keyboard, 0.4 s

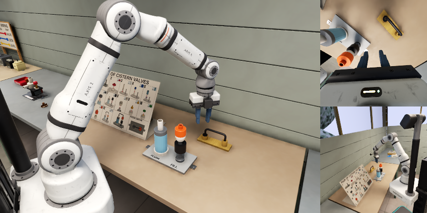R 163 491 772, -1 100 -1, 98 1 20, 32. Base. Camera 679, -1 48 88, 100 3 0

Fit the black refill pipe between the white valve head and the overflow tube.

> d77 f43 w35 q26
